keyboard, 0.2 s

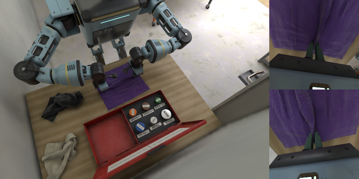R -158 856 424, 1 100 -1, 48 -1 -87, 7. L 43 856 539, 0 100 1, -48 -1 87, 8. Base. Camera 1690, 4 89 45, 100 -5 0

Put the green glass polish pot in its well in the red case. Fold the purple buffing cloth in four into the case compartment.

-
